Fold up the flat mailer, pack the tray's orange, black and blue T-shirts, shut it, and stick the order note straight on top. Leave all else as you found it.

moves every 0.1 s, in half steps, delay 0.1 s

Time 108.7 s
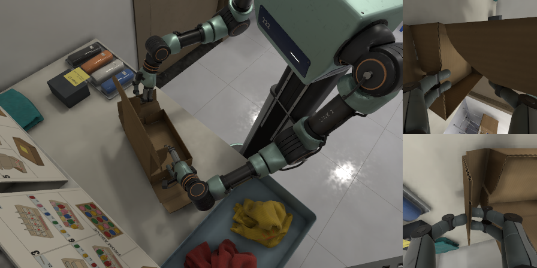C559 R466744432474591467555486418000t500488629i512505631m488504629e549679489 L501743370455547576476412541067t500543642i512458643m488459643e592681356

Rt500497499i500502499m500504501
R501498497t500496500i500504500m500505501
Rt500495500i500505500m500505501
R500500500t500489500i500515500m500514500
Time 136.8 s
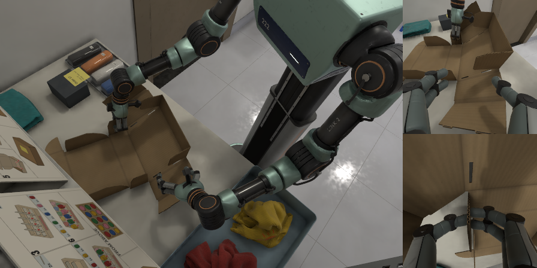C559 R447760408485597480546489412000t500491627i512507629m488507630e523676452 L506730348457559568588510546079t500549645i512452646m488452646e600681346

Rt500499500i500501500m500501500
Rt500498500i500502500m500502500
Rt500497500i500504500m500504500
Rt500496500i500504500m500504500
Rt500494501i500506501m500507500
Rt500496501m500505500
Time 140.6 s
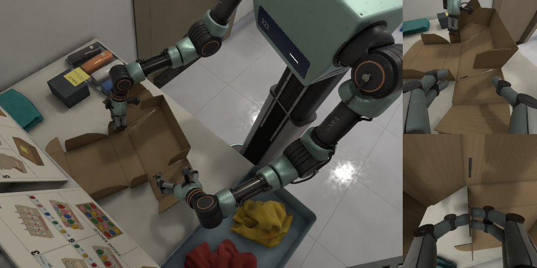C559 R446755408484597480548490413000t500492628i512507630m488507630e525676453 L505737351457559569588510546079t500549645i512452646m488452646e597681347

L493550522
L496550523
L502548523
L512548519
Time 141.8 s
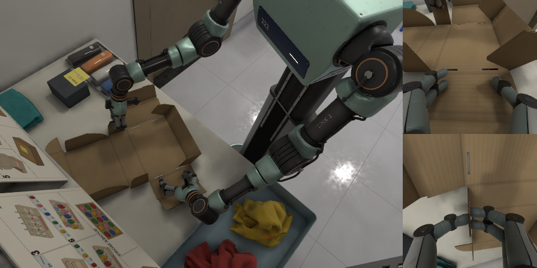C559 R446755408484597480548490413000t500492628i512507630m488507630e525676453 L507764359457559569588510546080t500549645i512452646m488452646e587679347

L504516500
L504522500t500500501
L507522502t500499501m500499501
R499500498500500500500 L507522502
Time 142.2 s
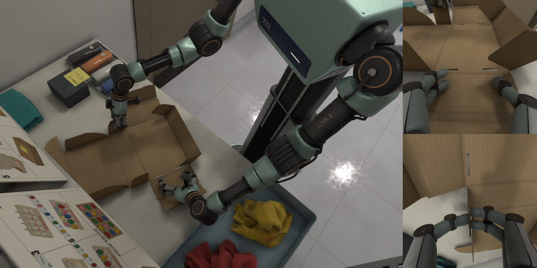C559 R447755408483597480548490413000t500492628i512507630m488507630e524676453 L507764359458557570588509546081t500551645i512452646m488453646e582677345

Lt500498501m500498501
hold
Lt500497501m500497501
R500504500500498500500
R502506499
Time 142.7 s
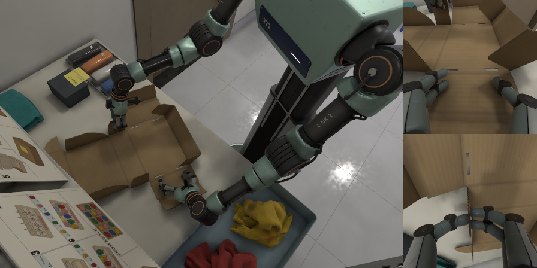C559 R447755408483596480548490413000t500492628i512507630m488507630e525676453 L507764359458557570588509546081t500551645i512452646m488453646e582677345

R510502503 Lt500496501
R520500507499500498500i500490494 Lm500497501
R527500509
R530504510499500496500 Lt500496501m500496502
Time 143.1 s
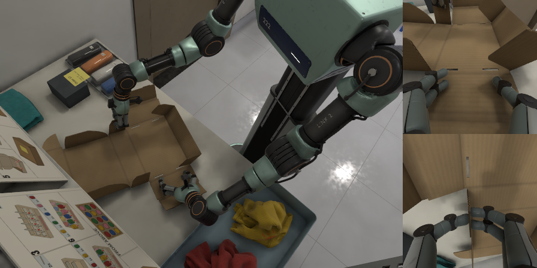C559 R449754409482596479549490413000t500491629i512506630m488507629e528678455 L507764359458557570588509546081t500550645i512452646m488453646e583677345

R530506510
R530508512 Lt500496501
R530512512500500496500 Lm500496501
R530514510i500490493m500492497 Lt500496501
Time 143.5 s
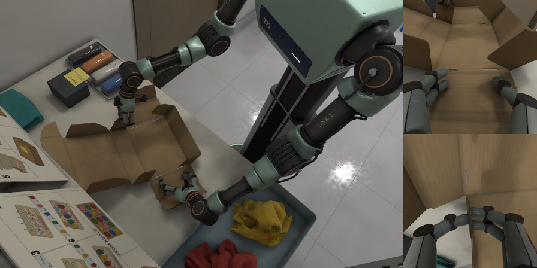C559 R454754411483596478549489413000t500491629i512507631m488507629e533680458 L507764359457557570588509546080t500550646i512452646m488453647e583677345

R530514512500498494500 Lt500496501m500496501
R530516510
R528518511499500496500 Lm500495500
R527518509499500496500 Lt500495500
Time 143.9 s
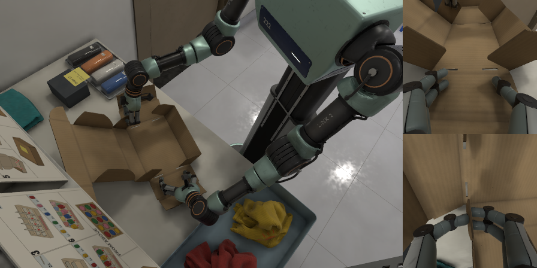C559 R460755413484596477549488414000t500491628i512507631m488507629e538681460 L507764359457557570588509546080t500550646i512452646m488453647e583677345

R527520509
R525522510
R525524510498500494500 Lt500496500
R524524508i500488491m500492497
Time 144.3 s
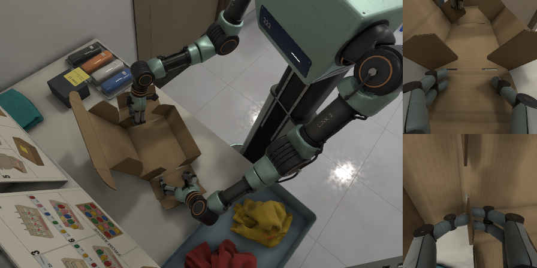C559 R464758415484596477549487414000t500491628i512507631m488507629e541682463 L507764359458557570588509546080t500549646i512452646m488452647e583677345

R522526507
R521526505
R519528505499498496500
R519528505
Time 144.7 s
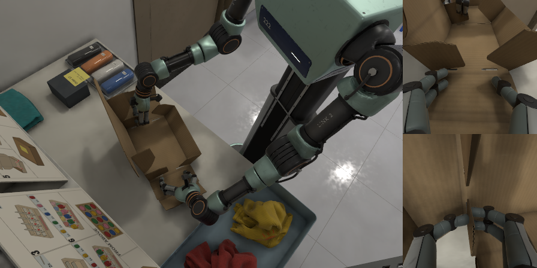C559 R467762417485596476549486414000t500491628i512507632m488507630e543682464 L507764359457557570588509546080t500549645i512452646m488452646e583677345

R515522505
hold
hold
Rt500510494i500487489m500492497
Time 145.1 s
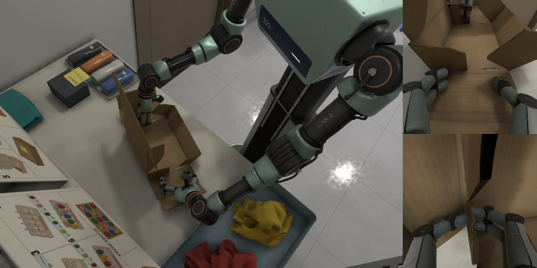C559 R468763418485596475549485414000t500491628i512507631m488507630e544682465 L507764359457557570588509546080t500549645i512452646m488452646e583677345

Lm500497501
hold
L504518499498496494500t500493499i500505499m500503500
L510496487510484477500t500494498i500505498m500505499
L517470476527468453500i500505497m500505498
L522446474538458438500t500498500i500503500m500503500
L520430486542456437500t500489498i500509499m500508501
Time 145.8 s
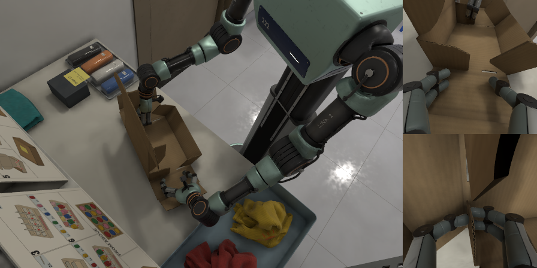C559 R469764418486596476549485414000t500491628i512507630m488507630e545682465 L509761356459558571580485558069t500543644i512458644m488456645e590679346

L524426508542456437500t500482496i500514498m500513500
L525424527543454434500t500499500i500501499m500503499
L525426537544454436500t500509500i500494499m500497497
L524426540546454435500i500491500
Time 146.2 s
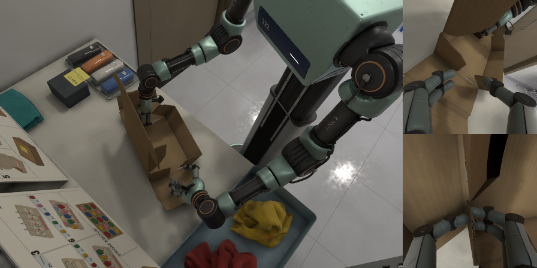C559 R469764417486596476549485414000t500491628i512507630m488507630e545682465 L513747357461555574546442567048t500531641i512467643m488465645e599681349

Rt500510496 L522430541546454435500
L520434541544454436500
L506450554534464450500
L484478569517484476500
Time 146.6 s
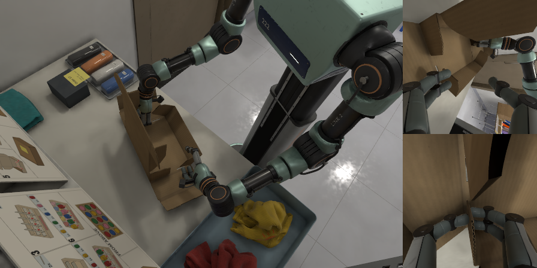C559 R469764417486596476549485414000t500491628i512507630m488507630e544682465 L518731367459548577485413546067t500542642i512459643m488459643e610683359

L478494560506496493500
L486500531
L498500505
hold
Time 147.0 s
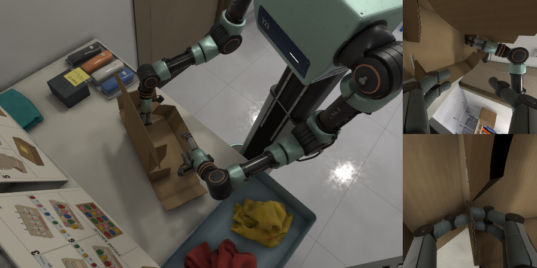C559 R469764418486596475549485414000t500491629i512507630m488507630e545682465 L514730376459547578478412541067t500543642i512459643m488458643e607682365

R504504499
hold
L503502501
L504510500
